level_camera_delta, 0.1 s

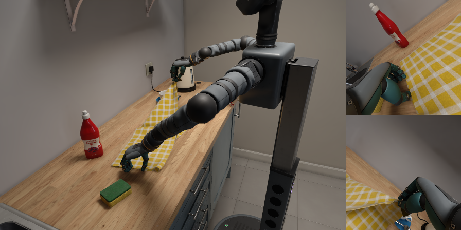R -8 427 1292, -34 93 11, -89 -36 27, 0, tips 15 36 125, 21 50 126, 4 51 125, -12 47 122, -28 49 109. L -175 622 769, -8 100 2, 97 8 -22, 38, tips 14 -21 124, 21 -73 125, 4 -74 126, -12 -74 121, -28 -76 109. Camera 639, -2 45 89, 100 4 0

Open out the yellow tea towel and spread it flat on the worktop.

R499500500t503522492i500490496m500496498r500500500l500500500 L500499500500500500501t503501500i500499501m500500500l500500500
